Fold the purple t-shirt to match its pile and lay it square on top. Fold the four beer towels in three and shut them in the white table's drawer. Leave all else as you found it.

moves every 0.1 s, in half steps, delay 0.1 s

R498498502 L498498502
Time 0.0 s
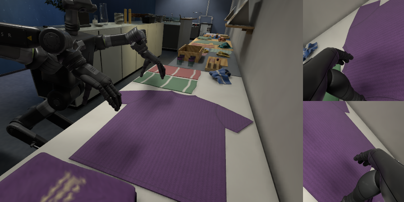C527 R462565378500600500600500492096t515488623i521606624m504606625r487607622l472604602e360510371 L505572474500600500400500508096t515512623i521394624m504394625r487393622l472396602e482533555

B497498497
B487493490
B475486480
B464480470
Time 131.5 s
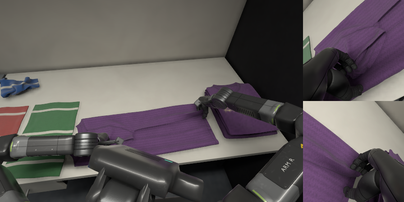C548 R565675384502599490482510598042t515518624i521575625m504575625r487576621l472578609e606592303 L448672328502598483512483402037t515479624i521427626m504427625r488427622l473425609e371616300

R503498479 L501498487496500500500
R504498477 L502498488496500500500
R504498477498500499500 L501498487496500500500
R502498480 L501498487496500500500
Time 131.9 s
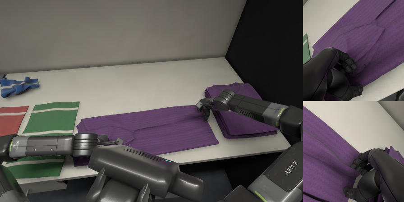C548 R566675380502599489482511598042t515518624i521575625m504575625r487576621l472578609e608592301 L448672326502598479512479403037t515479624i521427626m504427625r488427622l473425609e371616300

R501498482 L500498488496500500500
R501498485 L500498491
R501496489 L501498494498500499500
hold
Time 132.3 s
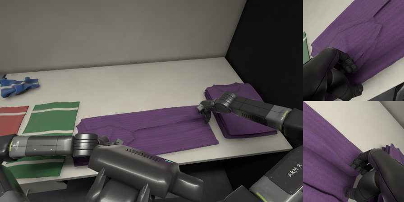C548 R567675377502599489482512598042t515518624i521575625m504575625r487576621l472578609e609592298 L448672324502597477512477403037t515479624i521427626m504427625r488427622l473425609e371616300

hold
hold
R497494496 L500490500500498500500
R498488495 L501480503500494500500
R498482492503500499500 L503470506500492500500
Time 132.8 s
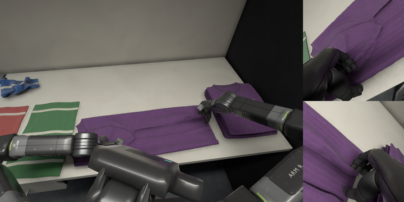C548 R566674377502599489482512598042t515518624i521575625m504575625r487576621l472578609e610592298 L448671324503597476513476404037t515479624i521427626m504427625r488427622l473425609e371616301

R496476491504500500500 L506466510500490500500
R492470489504500500500 L509468516500488500500
R490464485504500502500 L513472523500488500500
R486460481506500501500 L513480530500490500500
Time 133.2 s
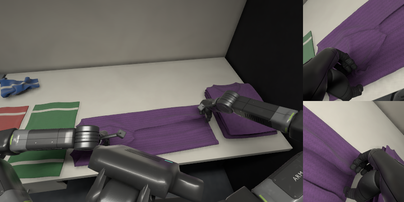C548 R566669375502600491482509598042t515518624i521575625m504575625r487576621l472578609e611591295 L450665327505597477520476405037t515479624i521427626m504427625r488427622l473425609e374612303

R482460479506502501500 L516484534503490499500e525486521
R479460477506504501500 L517488539506490501500e524486522
R477460476506504501500 L517490544506492501500
R477462476506504501500 L517494544506496501500
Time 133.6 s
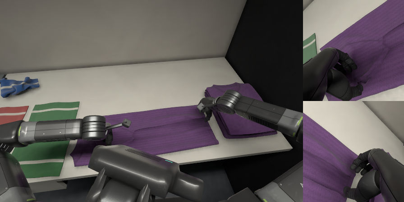C548 R562661371501600496484504599042t515518624i521575625m504575625r487576621l472578609e613590290 L454662335506598479527478406037t515479624i521427626m504427625r488427622l473425609e378610307

R480468478506504501500 L514496537506496501500
R483476481504504500500 L511498529506498501500
R487482486 L507498520
R490488492 L503498511
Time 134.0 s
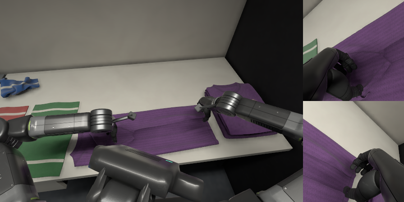C548 R558656367500600500487500599042t515518624i521575625m504575625r487576621l472578609e614588287 L457662343505598483529482406037t515479624i521427626m504427625r488427622l473425609e383609311

R496494495500500500500
hold
hold
B500500497
B500502488
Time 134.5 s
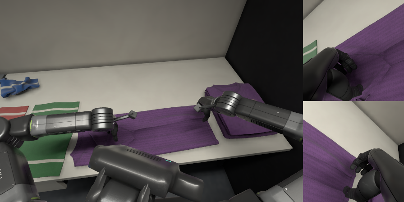C548 R558655367500600500487500599042t515518624i521575625m504575625r487576621l472578609e614588286 L457662344505598483529482406037t515479624i521427626m504427625r488427622l473425609e384609312

L499498497502500501500 B501504475
B502507462
B503508451
B503510441
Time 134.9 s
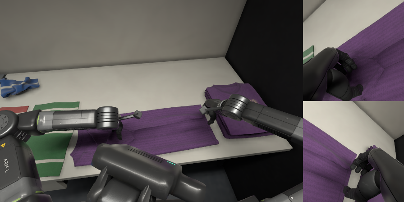C548 R565655362500600500494500600042t515518624i521575625m504575625r487576621l472578609e615588278 L463662346504599483522483404037t515479624i521427626m504427625r488427622l473425609e388609320

B503511434
B503511429
B504512427
L498498499 B504512426
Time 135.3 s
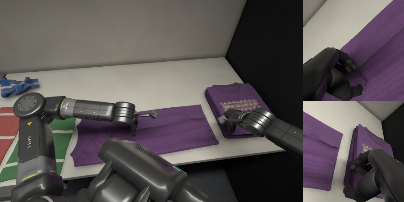C548 R583655346500600500514500599042t515518624i521575625m504575625r487576621l472578609e616588254 L480662351501598483503483402037t515479624i521427626m504427625r488427622l473425609e401609339

B504512428
B503511434
B503510441
B502508449
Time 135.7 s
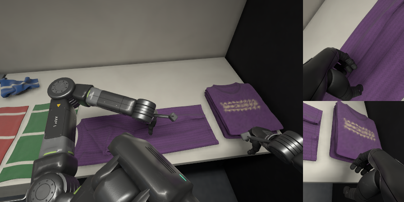C548 R600655325500600500535500594042t515518624i521575625m504575625r487576621l472578609e611588227 L500662352497598483482483403037t515479624i521427626m504427625r488427622l473425609e421609358

B502506460
B501504473
B501502487
hold
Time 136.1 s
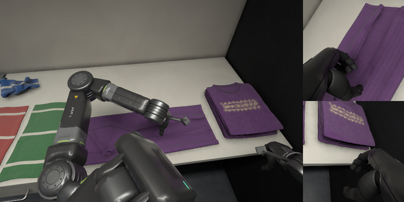C548 R607655311500600500546500589042t515518624i521575625m504575625r487576621l472578609e606588213 L512662350495598484469483406037t515479624i521427626m504427625r488427622l473425609e433609366

hold
hold
hold
R496496500t500497500i500503500m500503500r500504500l500503500 L503496506501504498500t500503500i500496500m500497500r500496500l500496500
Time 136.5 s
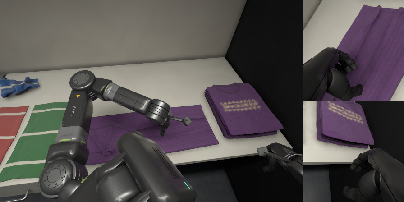C548 R607655310500600500547500588042t515518624i521575625m504575625r487576621l472578609e606588212 L512662350494599484469483407037t515479624i521427626m504427625r488427622l473425609e434609367

R495494502500502500500t500494500i500506500m500507500r500507500l500507500 L509492516503510499500t500509500i500491500m500491500r500491500l500492500
R495492502i500506500m500506500 L516490525503516499500r500491500l500492500
R494490503500504500500t500496500 L521488532504522497500
R491486504 L530488541504526497500l500498500
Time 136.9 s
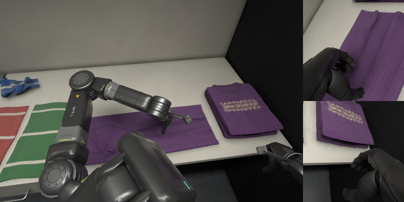C548 R607654311500600499548501588053t515513624i521581625m504581625r487582621l472584609e606587213 L515660354494599486461484409053t515487624i521419626m504419625r488419622l473417609e434609367

R489484503500504500500 L535488549506530497500
R489484503500504500500 L537488550506534497500
R491486504500506500500 L537490548506534494500
R491486504501506498500 L538492546506534494500e504504500
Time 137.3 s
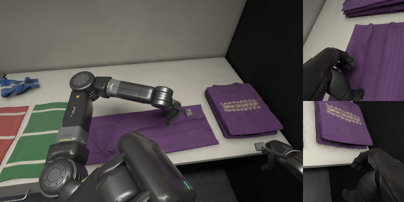C548 R605652312500600499550501586055t515512624i521582625m504582625r487582621l472585609e605585214 L522658365492599491441488420055t515488624i521418626m504418625r488417622l473416609e434611367

R488486505 L538494546506534494500e509504500
R488484505500504500500 L539494545503534495500
R491486504500506500500 L540498543503534495500
R491484504500506500500 L543498542504534493500
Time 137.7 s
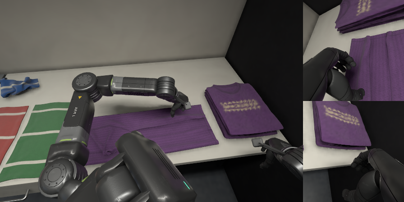C548 R603649313500600500554500584055t515512624i521582625m504582625r487582621l472585609e604582216 L531658374494600495423492437055t515488624i521418626m504418625r488417622l473416609e435612367

R489484503500504500500 L541498541504534493500
R489484503500504500500 L541502538503534495500
R491486504500504500500 L541504538503534495500
R491486504500504500500 L544510536503534495500
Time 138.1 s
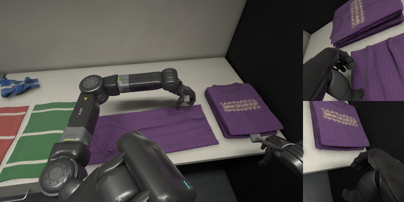C548 R602647314500600500557500582055t515512624i521582625m504582625r487582621l472585609e603580217 L540658383497600498410496457055t515488624i521418626m504418625r488417622l473416609e441615367

R491486504500506500500 L544512536503534495500
R489486503 L542516535503534495500
R488486505500504500500 L542518535501534494500
R491486504501504498500 L538518530502530496500
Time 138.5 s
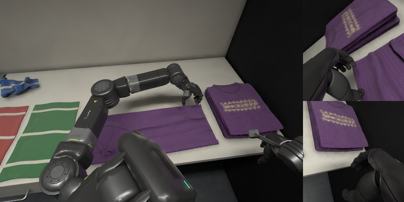C548 R600644315500600500559500581055t515512624i521582625m504582625r487582621l472585609e602577219 L550661391499600500402499481055t515488624i521418626m504418625r488417622l473416609e451620366

R492488502501504498500 L533514523502526496500
R493490501 L524510515502520496500
R495492502500502500500 L515508510501514498500
L506502506
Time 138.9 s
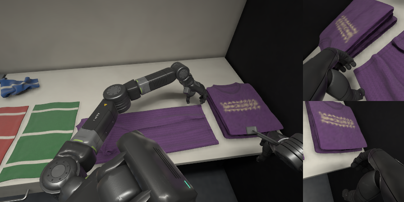C548 R599643315500600500561500579055t515512624i521582625m504582625r487582621l472585609e601576220 L557665396501600500400501498055t515488624i521418626m504418625r488417622l473416609e462624364

hold
L498498499501500498500
hold
hold
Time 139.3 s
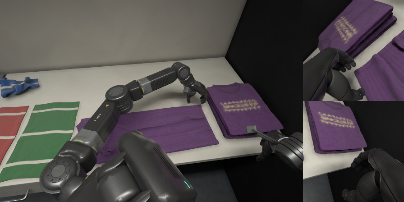C548 R599642316500600500562500579055t515512624i521582625m504582625r487582621l472585609e600575220 L558665396502600500400502500055t515488624i521418626m504418625r488417622l473416609e465625363

hold
R500496496500502500500
R508492490500504500500 L496496500
R516488484503508499500
R523486479503510499500
R530484471503514499500e498506471
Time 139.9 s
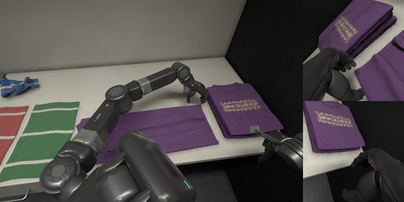C548 R601641314500600501564499577055t515512624i521582625m504582625r487582621l472585609e601576218 L558665397502600500400502500055t515488624i521418626m504418625r488417622l473416609e464625363

R536482467504516500500e496506466
R539482462504520500500e497510460
R541482454505522503500e497514455 Le503492499
R542484448505524503500e497520451
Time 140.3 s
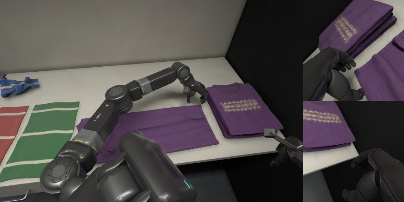C548 R609638308500600504572497569055t515512624i521582625m504582625r487582621l472585609e600578210 L558665397502600500400502500055t515488624i521418626m504418625r488417622l473416609e464625363

R543486446507524504500e498526449
R540492444508524507500e497532448
R537496445509526509500e498538449
R532502447508524511500e501546453
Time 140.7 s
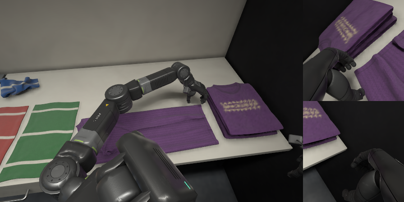C548 R618636297497600509583497556055t515512624i521582625m504582625r487582621l472585609e600584199 L558665397502600500400502500055t515488624i521418626m504418625r488417622l473416609e464624363

R525508450508524514500e502552455
R518516455507522516500
R513522464509520516500
R507532474508518518500e512576479
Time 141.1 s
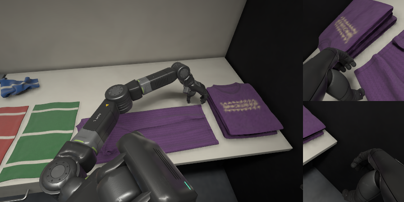C548 R624638287489598517591503540055t515512624i521582625m504582625r487582621l472585609e600595189 L558665396502600500400502500055t515488624i521418626m504418625r488417622l473416609e464624363

R501540487509516521500e514578492 L498498499
R492544502506512522500e519584506
R482546520506510522500e525586521
R472544535505506521500e528584536
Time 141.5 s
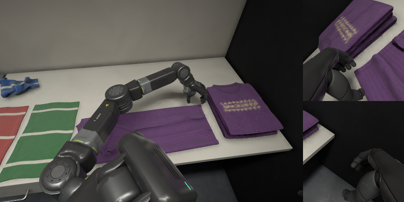C548 R624646285477594525594515530055t515512624i521582625m504582625r487582621l472585609e603612187 L558665396502600500400502500055t515488624i521418626m504418625r488417622l473416609e464624363

R462538545504500518500e526578553
R454526559501496514500e528566566
R446520564499492511500e527552576
R441510570498490508500e524538584
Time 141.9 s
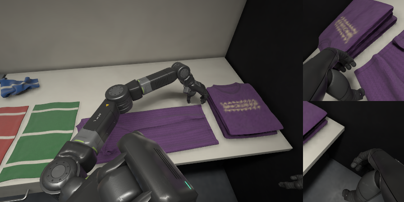C548 R617655294464589528592527530055t515512624i521582625m504582625r487582621l472585609e608628197 L558665397502600500400502500055t515488624i521418626m504418625r488417622l473416609e464624363

R438504571497488505500e521526589
R434496573496486500500e519514595
R430492573493486496500e515504602
R426488571492486493500e510492606
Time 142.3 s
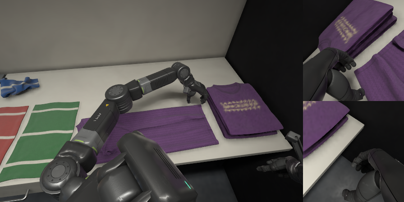C548 R604657309459589522588531537055t515512624i521582625m504582625r487582621l472585609e613634215 L558665397502600500400502500055t515488624i521418626m504418625r488417622l473416609e464624363

R424486568490486490500e505482608
R426484564490486485500e497472608
R430480557489488483500e491462603
R435480548490490481500e486456595
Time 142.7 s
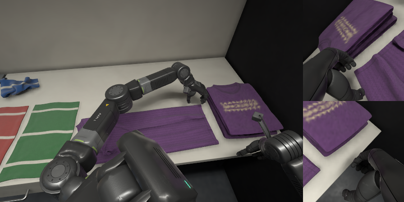C548 R589654323464593512586528543055t515512624i521582625m504582625r487582621l472585609e614630238 L558665397502600500400502500055t515488624i521418626m504418625r488417622l473416609e464624363

R441476541492492477500e482454586
R449476534493494476500e478452577
R455476528495494477500e475450566
R462476523496496477500e475454554
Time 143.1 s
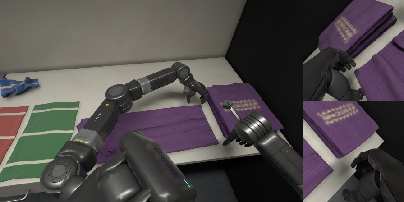C548 R578650332479598503587517547055t515512624i521582625m504582625r487582621l472585609e610620256 L558665397502600500400502500055t515488624i521418626m504418625r488417622l473416609e464624363

R470478518498498478500e474458547
R476482514497498480500e480466537
R484486509497498485500e482472529
R487488507499500490500e487480520
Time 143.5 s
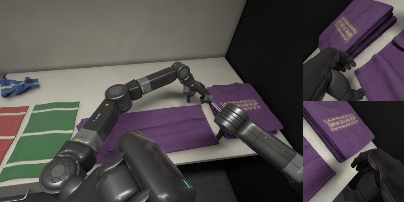C548 R572647336494600501587505549055t515512624i521582625m504582625r487582621l472585609e605611266 L558665397502600500400502500055t515488624i521418626m504418625r488417622l473416609e464624363

R491490504499500493500e491486513
hold
R496496498
hold
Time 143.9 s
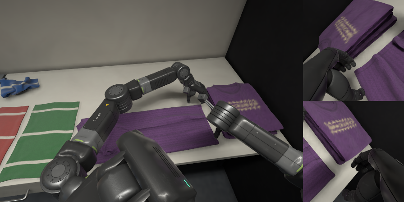C548 R570645337500600500587500549055t515512624i521582625m504582625r487582621l472585609e603608268 L558665397502600500400502500055t515488624i521418626m504418625r488417622l473416609e464624363

hold
hold
R496504503501502498500
R495510509501504498500e492492510 L500498496500498500500
R492520514501508498500e487482516 L500500496500496500500
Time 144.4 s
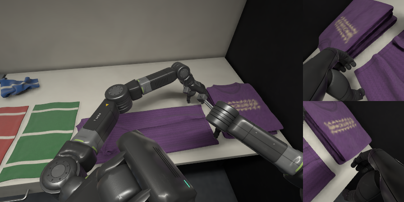C548 R570646337500600500588500548055t515512624i521582625m504582625r487582621l472585609e603608269 L558665397502600500400502500055t515488624i521418626m504418625r488417622l473416609e464624363

R491524520503510499500e486482517 L500504496
R489534524501510498500e482486524 L500506496500496500500
R488538525501510498500e477486529 L503508495501496498500
R490544522501510498500e477492529 L501510494501496498500
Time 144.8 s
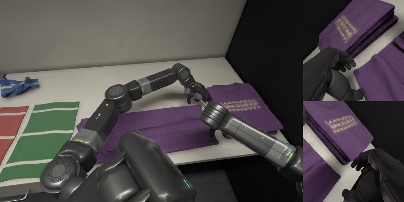C548 R568652342501600500591498542055t515512624i521582625m504582625r487582621l472585609e600605273 L558666396502600500400502497055t515488624i521418626m504418625r488417622l473416609e464624363

R491544520501510498500e484506525 L500512496500496500500
R492546514e487518523 L500512496
R494548511 L500516496
R496546507502502501500 L499516497
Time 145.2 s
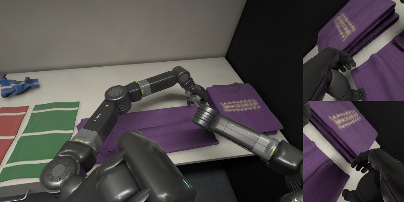C548 R567662346502600500593498537055t515512624i521582625m504582625r487582621l472585609e596605278 L559670395502600500400502495055t515488624i521418626m504418625r488417622l473416609e463626363

R495548504 L499520497
R498544504 L499518497
R499538502 L499516497
R500526500 L499512497
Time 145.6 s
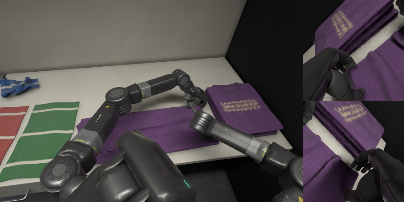C548 R566672347502600501593498536055t515512624i521582625m504582625r487582621l472585609e595611280 L559674395502600500400502495055t515488624i521418626m504418625r488417622l473416609e463628363

R499518497 L498508499
R499508497
L497500496
R498498499
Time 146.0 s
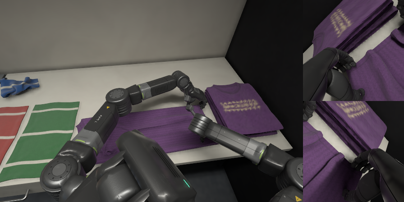C548 R566676347502600501593498536055t515512624i521582625m504582625r487582621l472585609e595614281 L559676395502600500400502495055t515488624i521418626m504418625r488417622l473416609e464629363

L498498499
hold
hold
L499498497
R499502497 L499502497
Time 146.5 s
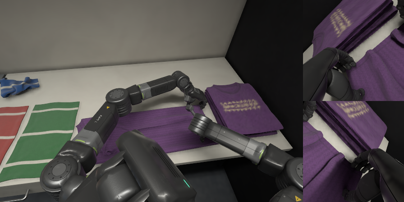C548 R566676348502600501593498536055t515512624i521582625m504582625r487582621l472585609e595614281 L559676395502600500400502495055t515488624i521418626m504418625r488417622l473416609e464629363

R499504497 L499506497
R499506497 L498506499
R498506499 L498506499
R498506499 L498506499
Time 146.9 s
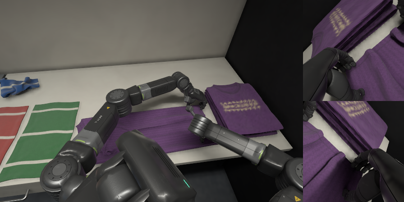C548 R566677347502600501593498536055t515512624i521582625m504582625r487582621l472585609e595614281 L559677395502600500400502495055t515488624i521418626m504418625r488417622l473416609e464630363

R500506500 L498506499
R500506500 L498508499
hold
R498506499
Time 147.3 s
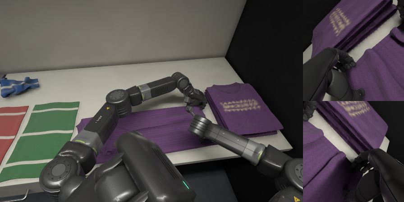C548 R566678347502600501593498536055t515512624i521582625m504582625r487582621l472585609e595615281 L559677395503600500400503495055t515489624i521418626m504418625r488417622l473416609e464630362

Lt500499501
Rt500500501
Lm499500501
Li500499499
hold
Rt500499500
hold
Ri500499500m501499500r500499500l501498500 Li500501500m500501500r500501500l500502500
